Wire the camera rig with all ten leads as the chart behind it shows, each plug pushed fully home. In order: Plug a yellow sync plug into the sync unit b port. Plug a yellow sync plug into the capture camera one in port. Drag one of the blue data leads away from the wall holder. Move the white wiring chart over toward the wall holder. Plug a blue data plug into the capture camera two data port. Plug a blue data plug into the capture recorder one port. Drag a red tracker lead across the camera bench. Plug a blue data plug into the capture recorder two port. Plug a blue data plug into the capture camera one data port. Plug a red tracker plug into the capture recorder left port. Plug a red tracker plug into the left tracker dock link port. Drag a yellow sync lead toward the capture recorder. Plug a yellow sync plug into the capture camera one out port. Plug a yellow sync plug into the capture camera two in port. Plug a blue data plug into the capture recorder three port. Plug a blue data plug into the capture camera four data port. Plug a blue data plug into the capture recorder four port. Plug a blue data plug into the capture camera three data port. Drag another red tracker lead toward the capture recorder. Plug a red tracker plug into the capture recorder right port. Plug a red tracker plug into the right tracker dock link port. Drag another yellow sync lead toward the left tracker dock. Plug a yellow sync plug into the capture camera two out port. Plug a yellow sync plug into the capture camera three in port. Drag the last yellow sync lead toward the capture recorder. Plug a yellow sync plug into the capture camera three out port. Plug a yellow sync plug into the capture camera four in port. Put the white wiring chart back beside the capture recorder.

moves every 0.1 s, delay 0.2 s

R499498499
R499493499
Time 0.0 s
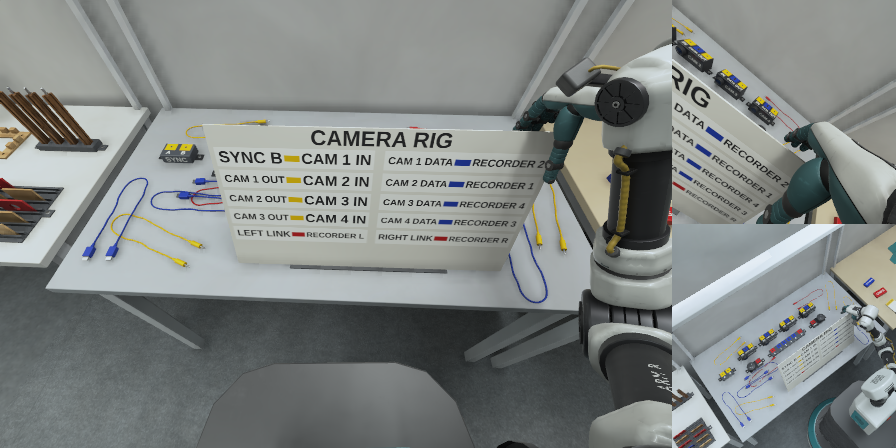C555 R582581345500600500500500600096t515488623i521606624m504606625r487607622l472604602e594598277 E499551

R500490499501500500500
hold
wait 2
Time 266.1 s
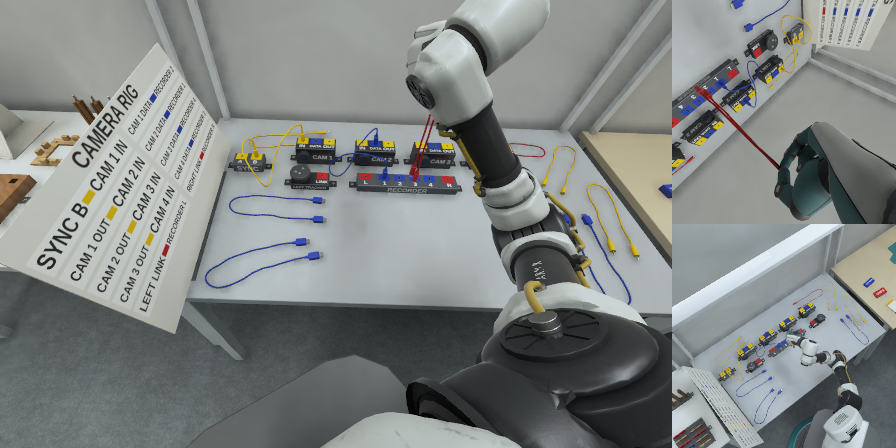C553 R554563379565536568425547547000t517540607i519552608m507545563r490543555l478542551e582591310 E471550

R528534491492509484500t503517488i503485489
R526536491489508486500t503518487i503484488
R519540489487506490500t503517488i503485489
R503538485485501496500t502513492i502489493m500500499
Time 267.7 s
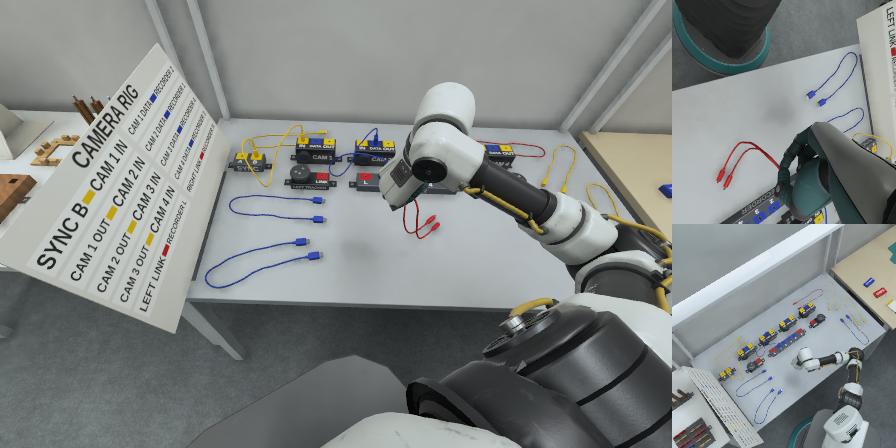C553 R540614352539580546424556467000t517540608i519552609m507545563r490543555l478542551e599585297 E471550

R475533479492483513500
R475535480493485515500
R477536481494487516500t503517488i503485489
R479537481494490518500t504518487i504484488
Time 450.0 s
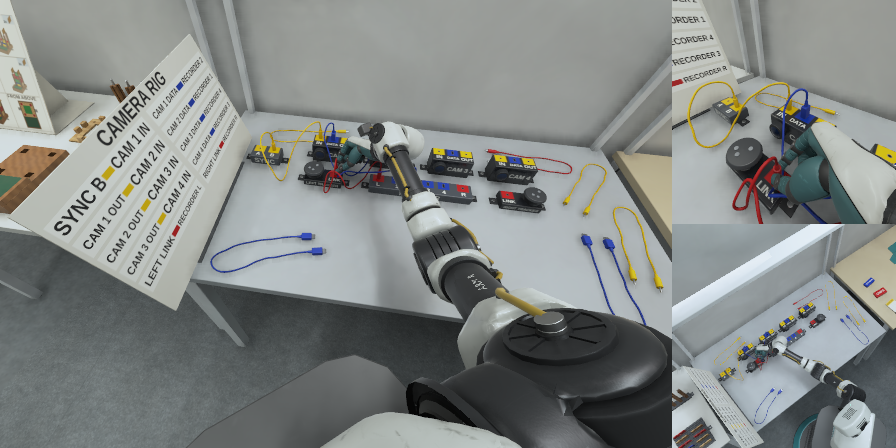C553 R507644412441580490482498598000t516536624i516556626m507545563r490543556l478542551e550609312 E471550

hold
hold
R500504498
R500505498
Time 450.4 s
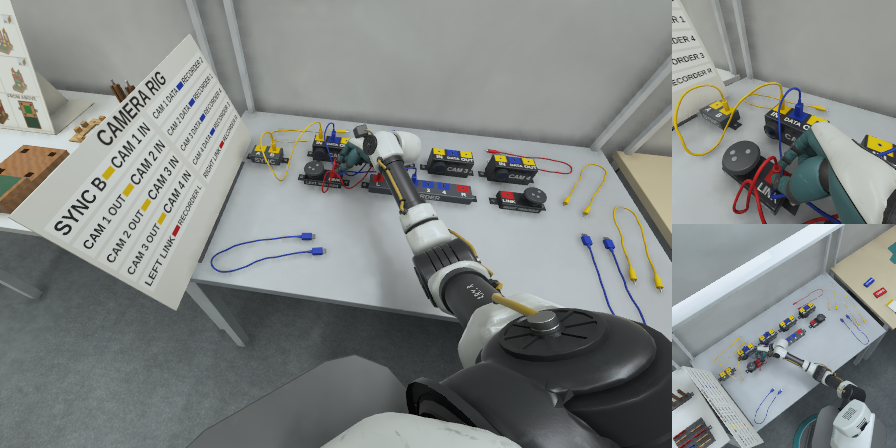C553 R507644412440580495489498599000t516536624i516556626m507545563r490543556l478542551e550611310 E471550

R500506498499496500500
R499506499499492499500
R499506500499488499500
R499506499499485499500
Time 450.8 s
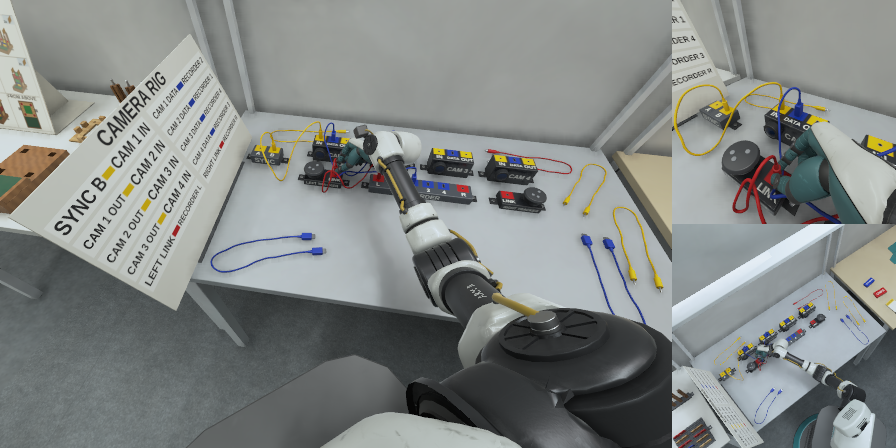C553 R507644412440580494486498599000t517536624i516556626m507545563r490543556l478542551e550609312 E471550

R500506499499485500500
R500506499499487499500
R500505498500492499500
R499503497500496499500
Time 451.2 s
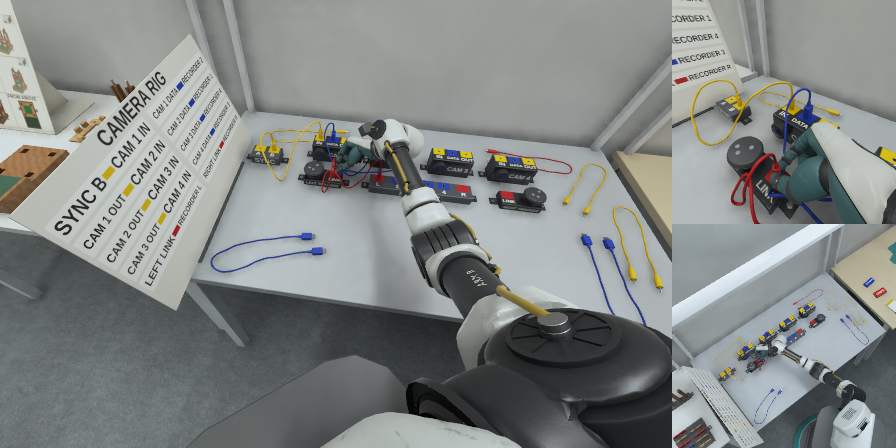C553 R507645412442580483469498595000t518536624i516556626m507545563r490543556l478542551e547602318 E471550

hold
hold
hold
R500500498t499516494i503484494m500500501
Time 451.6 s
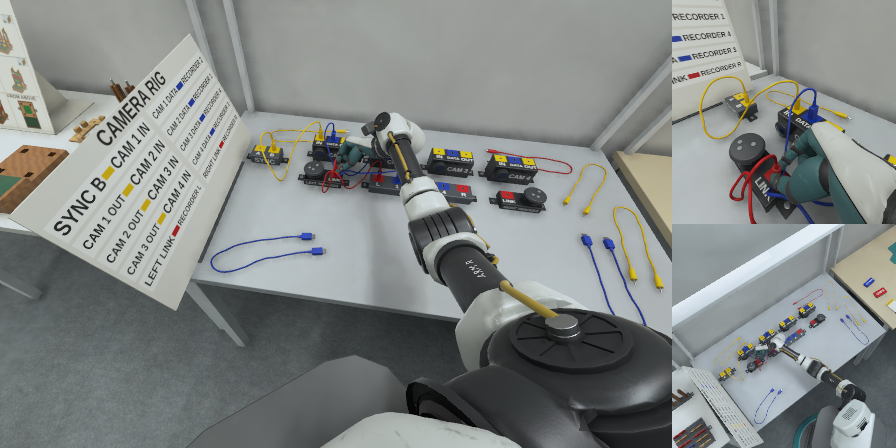C553 R507645412444580480464498593000t518536625i516556626m507545563r490543556l478542551e547601319 E471550

R500497498t498507497i501494497m499501503r500498504l501498502
Rt497496499i499506499m499497507r500496506l501498505
Rt497492500i498509500m500498509r500499505l501498507
Rt498492500i499510500m500499507r500500503l500499506
Ri499506500m500501504r500500502
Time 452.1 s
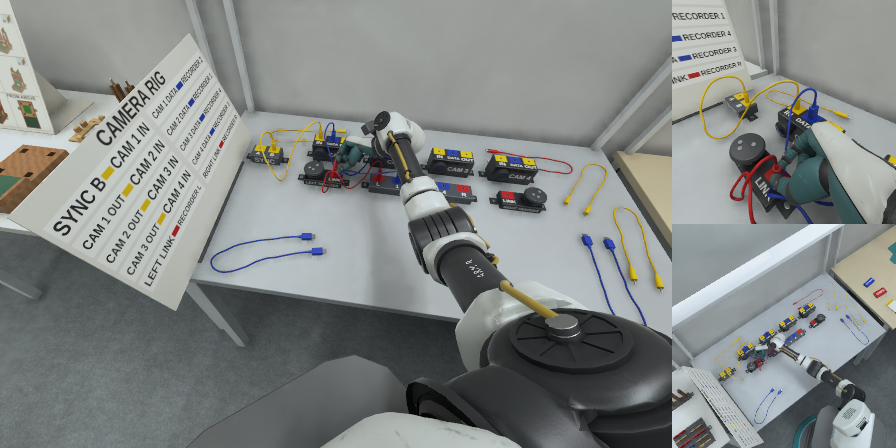C553 R507645411444580479464499593003t516534624i516559625m506544568r490540561l479539555e547601319 E471550

Ri500502500r500500502
Rm500500501r500500502
Rt500499501r500500502
R499495499t500504500i500496500
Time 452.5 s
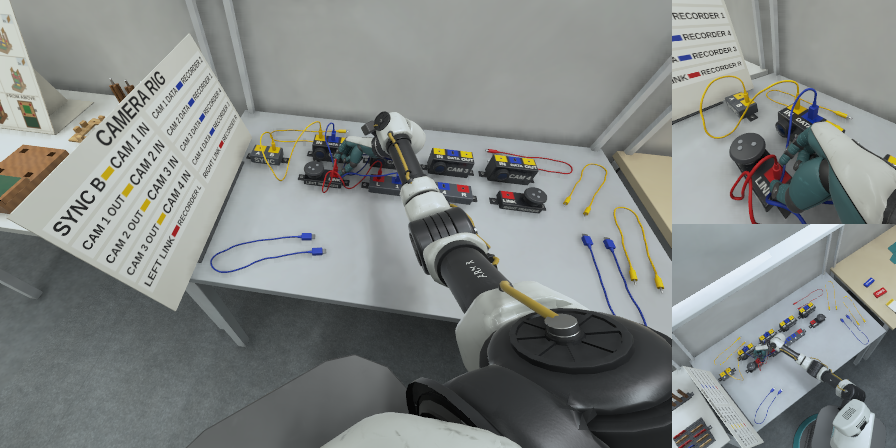C553 R507645411444580479464499593013t515527624i515566625m506544574r490541565l478539559e547601319 E471550

R499485499r500500501
R500472499t500504499
R501455499500500499500t501510498i501491498m500500498r500500498l500501498
R502443499500501497500t500501500i500499500m499500500r500500501l501500500
R504438500500503492500t500502499i500496499m500500499r500500501
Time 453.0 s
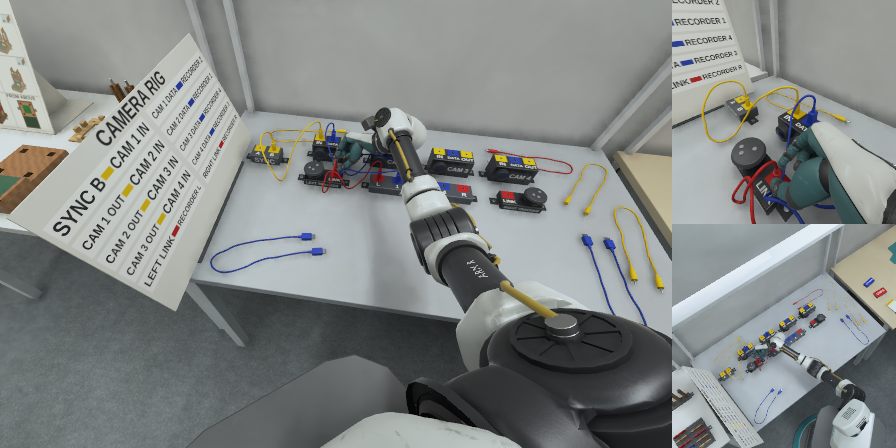C553 R507638412444580480464499593006t515532624i515562625m506544574r490540566l478539559e549600319 E471550

R506440501501504488500t499496501i499504501m500500501l500500501
R506449501501504488500
R505463501500503491500
R503479500500502495500
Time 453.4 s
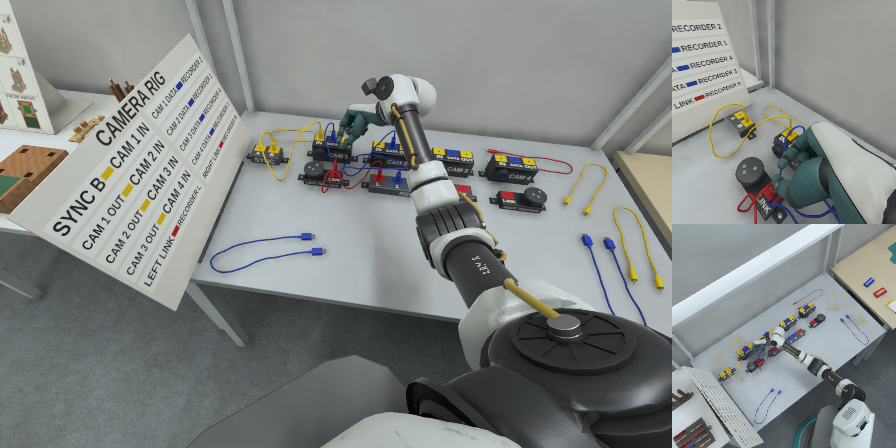C553 R509616413453586482468502595004t515533623i516560625m506544574r490540566l479539559e548596322 E471550

hold
R500498498500500499500
hold
hold
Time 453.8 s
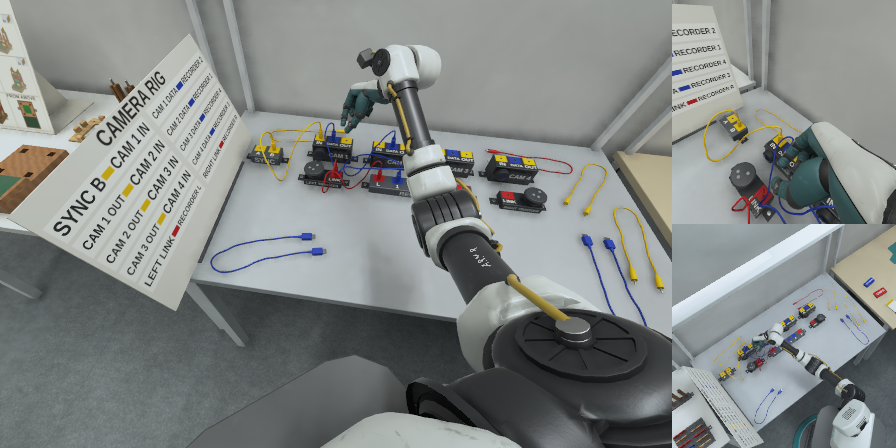C553 R511609413458589483470504595006t515532624i515561625m506544574r490540566l478539559e547595323 E471550

B502501500
B507504500
R499498499 B514508500
B522513501
